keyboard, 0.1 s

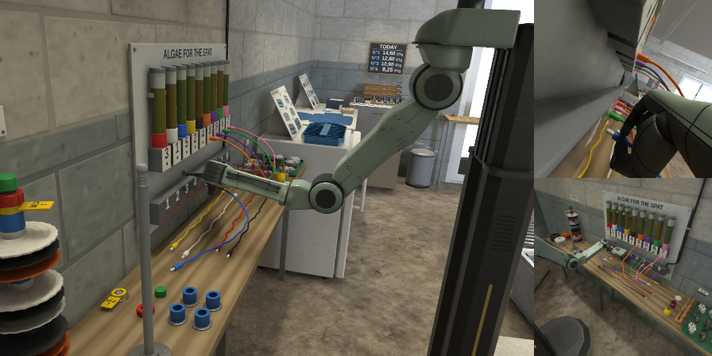R -162 524 1458, -14 84 53, 20 -50 84, 2, tips 24 39 129, 25 66 131, 8 54 76, -14 51 67. Camera 1400, 2 31 95, 100 -5 0

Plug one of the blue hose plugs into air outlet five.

> a1 f1 w1 e1 x2
